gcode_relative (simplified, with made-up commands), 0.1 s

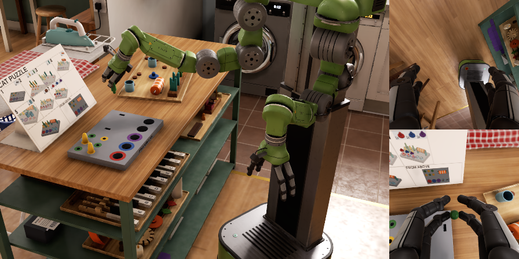R 522 -545 159, 23 -48 -85, -87 -49 4, 12, tips 18 -14 147, 18 14 147, -18 15 147, -18 -15 147. L 424 309 127, 0 0 -100, 0 -100 0, 126, tips 18 74 147, 18 -74 147, -18 -74 147, -18 74 147. Base. Camera 1283 1083 1016, -50 -68 -53, -81 59 1

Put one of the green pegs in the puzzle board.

T1 G91 G1 X16.3 Y18.0 Z-1.4 A-0.2 B-0.4 C3.1 S12.2
T2 G91 G1 X0.0 Y0.3 Z-0.1
